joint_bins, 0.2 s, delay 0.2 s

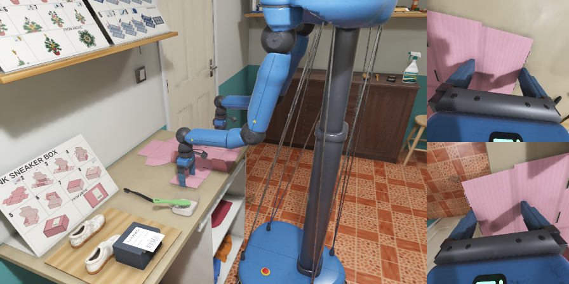R joints 4 10 73 1 -84 -7, 491 -242 14, -1 1 -100, -5 100 1, 94. L joints 0 6 79 -1 -85 3, 467 220 16, 0 2 -100, -6 100 2, 94. Torso joints 795. Base. Camera -153 1226 807, 38 -80 -46, -91 -41 -3

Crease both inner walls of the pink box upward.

124 128 129 122 128 132 255 124 129 127 122 128 132 254 128 128 128 128
